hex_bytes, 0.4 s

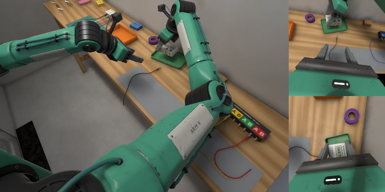R 53 492 675, -35 89 29, 62 -1 78, 54. L -62 420 518, 59 70 39, 55 0 -84, 58. Camera 1339, -5 80 60, 100 7 0

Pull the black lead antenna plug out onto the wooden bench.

7D48138468008008009857FB8028017FC7F77FA72C
